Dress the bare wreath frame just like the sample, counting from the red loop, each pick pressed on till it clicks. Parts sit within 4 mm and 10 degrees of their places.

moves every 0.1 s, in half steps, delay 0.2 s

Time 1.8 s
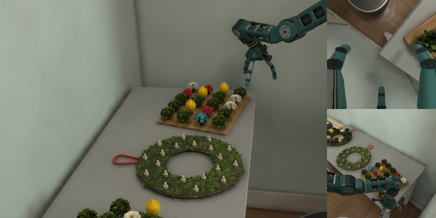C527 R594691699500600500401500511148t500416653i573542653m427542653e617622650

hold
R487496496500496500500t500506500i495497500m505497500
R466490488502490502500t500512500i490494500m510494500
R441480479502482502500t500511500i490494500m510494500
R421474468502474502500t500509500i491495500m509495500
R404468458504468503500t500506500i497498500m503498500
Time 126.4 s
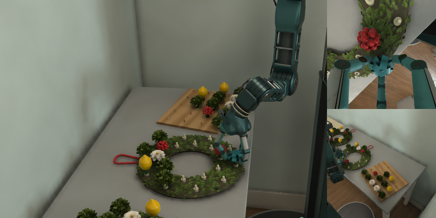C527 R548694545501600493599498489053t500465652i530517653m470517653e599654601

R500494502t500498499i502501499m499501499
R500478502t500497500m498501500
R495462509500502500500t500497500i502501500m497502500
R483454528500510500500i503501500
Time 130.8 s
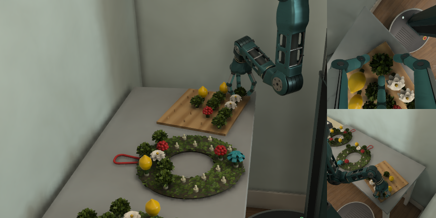C527 R573696676500600500500500400063t500461652i534520653m466520653e602654602

Rt500502500i497499500m503498500
Rt500505500i496497500m505497500
hold
Rt500505500i496497500m505497500
Rt500504499i494497498m506496498
Rt500514495i481489492m519489492
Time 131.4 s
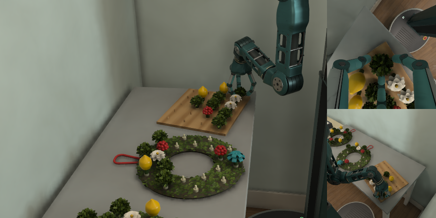C527 R573696676500600500499500400056t500464652i532518653m469518653e602654601

Rt500523491i471483486m530483485
Rt500526489i468482483m532481482
R500498500
R500486500m531482483
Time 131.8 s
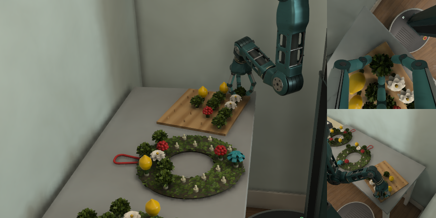C527 R573696676500600500499500400051t500466652i530517652m471517652e602654601

R498472500
R496456497500498500500
R489444489500496500500
R470434474500488500500
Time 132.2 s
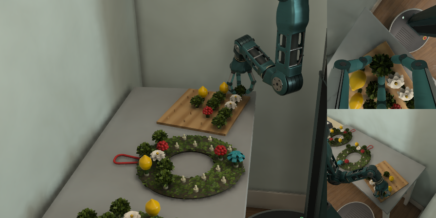C527 R573693676500600500499500400050t500467652i529517652m472516652e602654602

R450434454500480498500
R435446436498472498500
R429464420498468500500
R430480410498466500500
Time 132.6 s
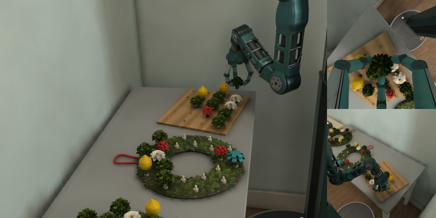C527 R567681671500600501508501400050t500467652i529517652m472516652e600654604

R435490403498466500500
R443496398498466500500
R448500396498466502500
R454502393498464502500
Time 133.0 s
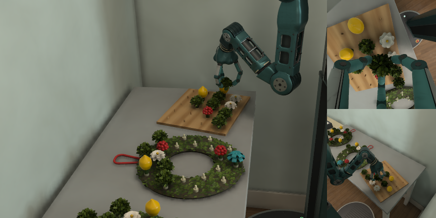C527 R552675653500600501531500405050t500467652i529517652m472516652e602654603

R460502390498464500500
R467502387498464500500
R475502384498466500500
R485502383498466500500
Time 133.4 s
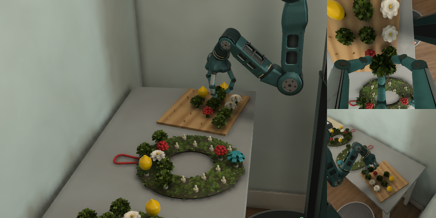C527 R543675631500600501554501416050t500467651i529517652m472516652e605654603

R491502384498464500500
R499502383498462500500
R505502382498462500500
R513502385498464500500
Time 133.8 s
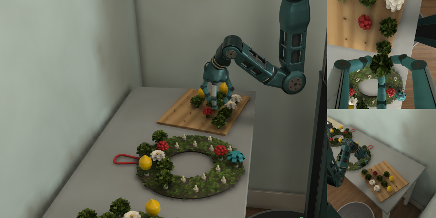C527 R539675607500600501573501432050t500467651i529517652m472516652e605654605

R518500393498466498500
R522500408498468498500
R521502427498474500500
R519502445498480500500
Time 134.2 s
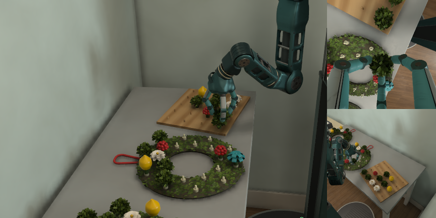C527 R542675581500600501590501456050t500467651i529517652m472516652e601654605

R515502460498486498500
R509500479498492498500
hold
R500500500
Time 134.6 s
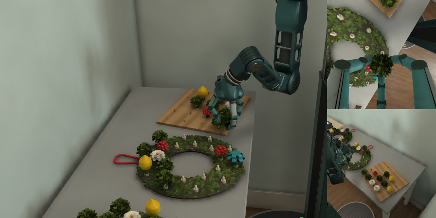C527 R545675571500600501594501467050t500467651i529517652m472516652e600654604

hold
hold
hold
R500520500
R502542498
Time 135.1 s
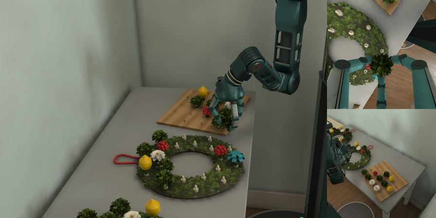C527 R546675570500600500595500468050t500467651i529517652m472516652e600654604

R502556498
R502558498
R500548500
R500536500
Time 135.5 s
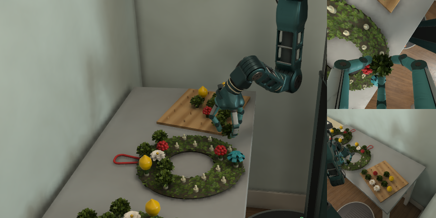C527 R546684570500600500595500468050t500467651i529517652m472516652e603654607

R500526500
R500520500
R500510500
hold
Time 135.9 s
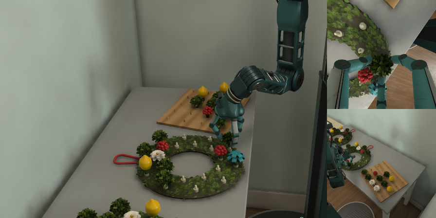C527 R546691570500600500595500468050t500467651i529517652m472516652e606654609

R500500500
hold
R500502500
R500508500
R500516500
R500520500
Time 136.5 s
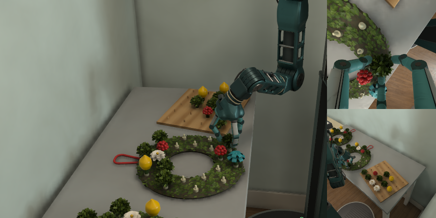C527 R546692570500600500595500468050t500467651i529517652m472516652e606654610

R500518500
R500518500
hold
R498512500
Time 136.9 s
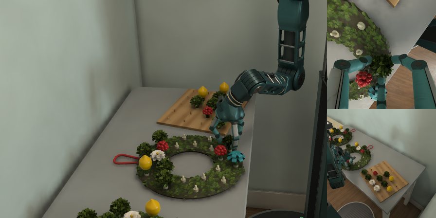C527 R546694570499600500595501468050t500467651i529517651m472516651e607654610

R500506500
R500500500
R500496500
hold
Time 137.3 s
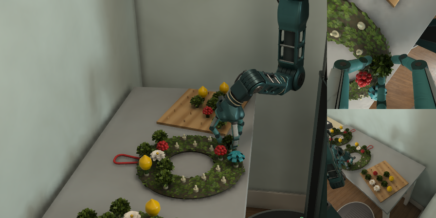C527 R546694570500600500595500468050t500467651i529517651m472516651e607654610

hold
R500498500t500518493i476486489m524486489
R500500500t500506498i491495497m509495497
Rt500499500i501500500m499500500
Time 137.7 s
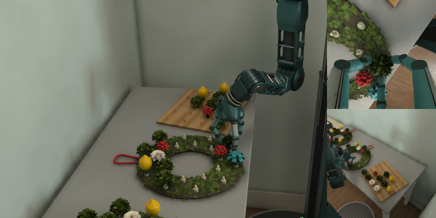C527 R546694570500600500595500468050t500467651i529517651m472516652e607654610

R498498500t500499500
R500484500t500499500i501501500m499501500
R498466502t500498500i501501500m499501500
R494450517500506500500m499501500
